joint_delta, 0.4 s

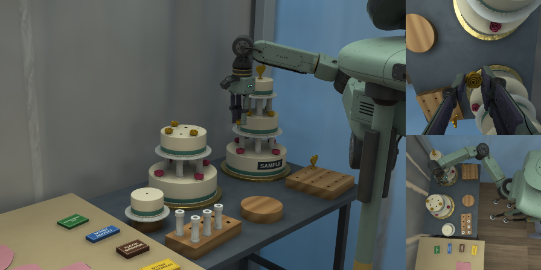R joints 42 109 -78 89 -70 102 -43, 744 54 254, -1 0 -100, 100 8 -1, 26. Torso joints 611. Base. Camera -648 1083 727, 81 -51 -30, -53 -85 2

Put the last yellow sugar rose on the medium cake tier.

R329523463348492514515499 B500500500
